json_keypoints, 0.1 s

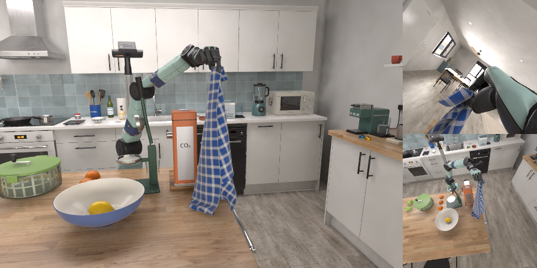R 620 420 1411, 69 18 -70, 68 18 71, 0, tips 12 36 124, 17 48 125, 6 45 63, -10 43 56, -22 42 51. Camera 1600 231 1396, -97 12 -22, 13 99 -1
{"arm": {"points": [537.5, 397.5, 1494.5, 613.6, 417.8, 1403.4, 627.1, 421.5, 1417.7], "thumb": [12.0, 36.0, 124.0], "index": [17.4, 48.0, 124.5], "middle": [6.1, 44.6, 62.8], "ring": [-10.2, 42.7, 55.7], "little": [-22.0, 41.8, 51.2]}}

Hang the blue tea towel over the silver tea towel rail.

{"arm": {"points": [524.9, 429.1, 1501.1, 605.0, 448.4, 1413.4, 618.1, 451.6, 1428.2], "thumb": [21.0, 77.1, 101.1], "index": [26.4, 8.5, 96.1], "middle": [6.0, 44.6, 63.1], "ring": [-10.7, 42.2, 56.0], "little": [-21.5, 41.5, 51.6]}}
